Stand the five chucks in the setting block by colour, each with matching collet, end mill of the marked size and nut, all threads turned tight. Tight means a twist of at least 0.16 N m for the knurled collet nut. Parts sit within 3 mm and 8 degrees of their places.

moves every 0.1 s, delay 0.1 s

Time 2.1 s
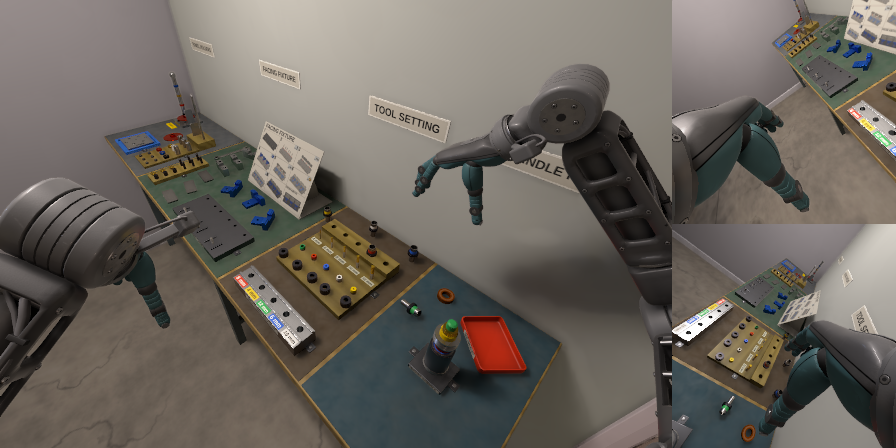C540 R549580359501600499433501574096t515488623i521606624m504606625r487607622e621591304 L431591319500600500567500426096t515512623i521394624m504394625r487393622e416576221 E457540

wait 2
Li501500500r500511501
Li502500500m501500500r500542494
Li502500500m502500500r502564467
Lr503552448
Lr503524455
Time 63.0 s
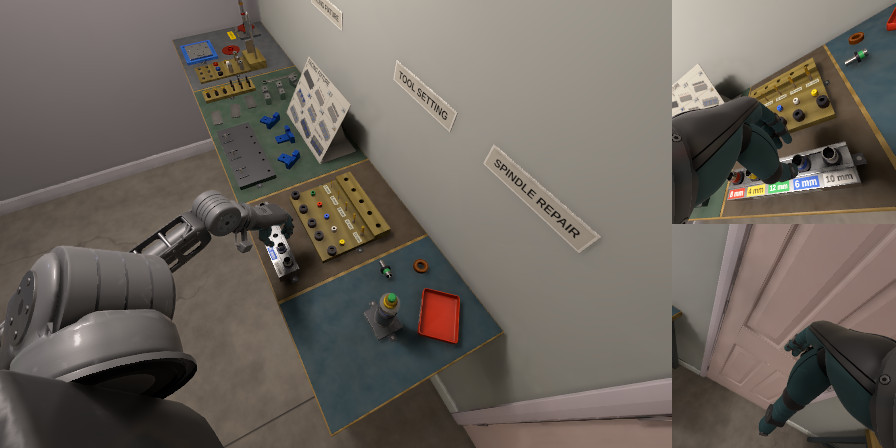C556 R589576165499600500589501546096t515488623i521606624m504606625r487607622e543593096 L462672355500600500428500431030t515476625i524431625m506430625r490460564e384623272 E563556

Lr500500502
hold
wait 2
Lt500504500i499494501m500504498
Lt499515502i497482502m499517487
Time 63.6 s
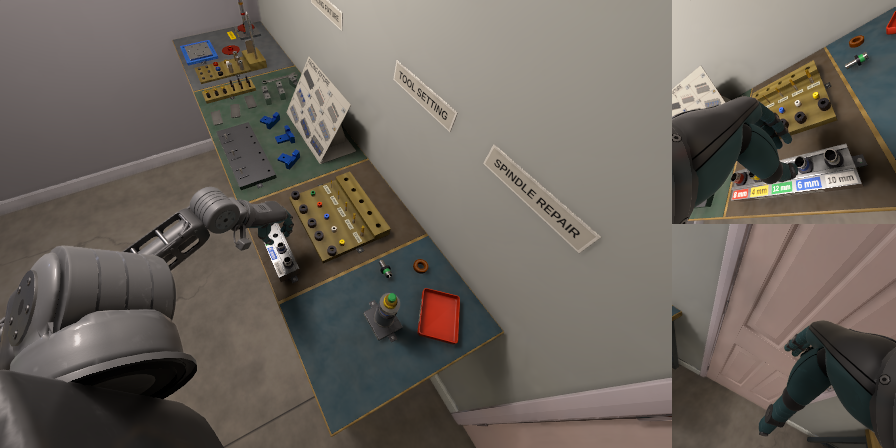C556 R589576165499600500589501546096t515488623i521606624m504606625r487607622e543593096 L462671355500600500428500431031t515476625i524430626m506431625r490460566e384622272 E563556

Lt500527501i497471501m499526467
Lt500530498i493472498m500519461
Lt501522497i494481496m501508469
Li495492497m501501481
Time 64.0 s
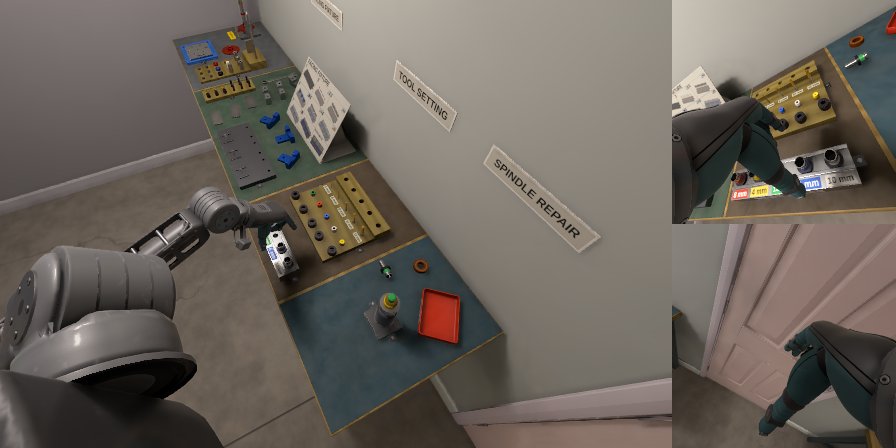C556 R589576165499600500589501546096t515488623i521606624m504606625r487607622e543593096 L462671356500600500428500431061t515504625i519400626m505456588r490460566e384622272 E563556

hold
Lm500501495
Lm500500498
hold
hold
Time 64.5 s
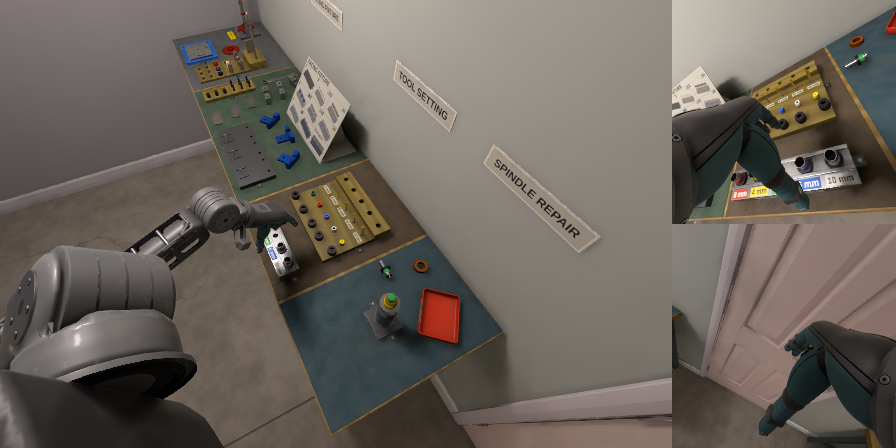C556 R589576165499600500589501546096t515488623i521606624m504606625r487607622e543593096 L462671356500600500428500431071t515512623i515395624m506456574r490460566e384622272 E563556

L509501498500501501500t500492501i500507501
L519502496499503501500t500484501i500517501
L534502494499505502500t500485501i500516501
L543503492498507503500t500488500i500513500
L553504490498508503500t500487500i500513500
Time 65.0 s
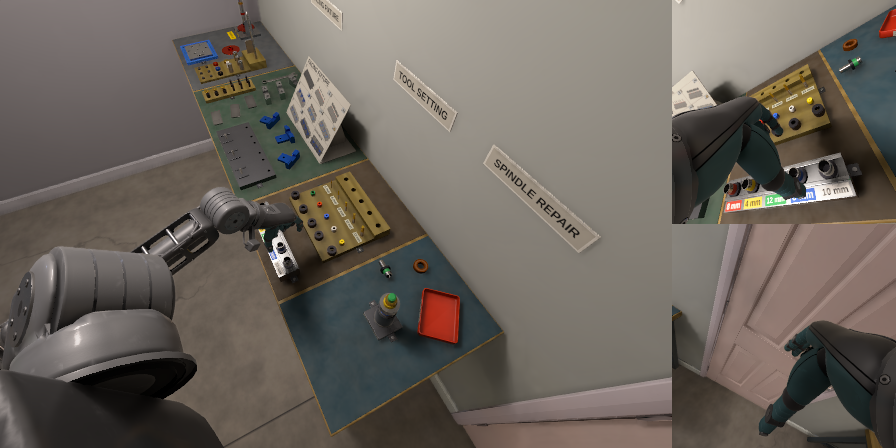C556 R588576165499600500589501546096t515488623i521606624m504606625r487607622e543593096 L468671354499600499425498434050t516498624i515410625m506456574r490460566e386625277 E563556

L557504490498510504500t500486500i500513500
L559504489498511504500t500487500i500512500
L559504489497511504500t500490500i500505500
L559505488497511504500t500498500i500504500
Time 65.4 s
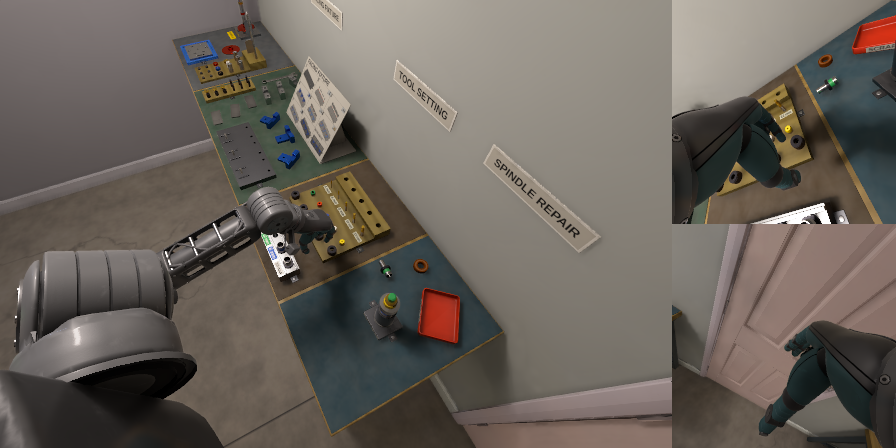C556 R589576165499600500589501546096t515488623i521606624m504606625r487607622e543592096 L493673350492600497416492446026t516482624i515426625m506456574r490460566e401633297 E563556

L559505489497511504500t500498500i500503500
L559506489497511504500t500500499i500502500e551512529
L557508489497510504500t500494499i500506499m500500498r500500499e554511523
L555509488498510503500t500498500i500502500m500500499r501500500e552509517
